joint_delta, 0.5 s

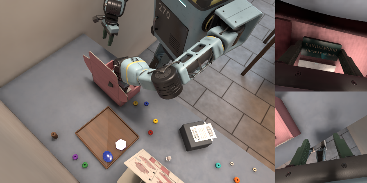R joints 30 37 -38 134 38 -111 56, 334 -203 142, 24 1 -97, 1 -100 -1, 55. L joints 88 15 -120 96 64 -62 108, 404 63 21, 17 4 -98, 25 -97 0, 83. Torso joints 517. Base. Camera 659 577 976, -32 -41 -86, -86 50 8

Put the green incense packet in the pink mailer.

L497498500498498500501515 B500500500
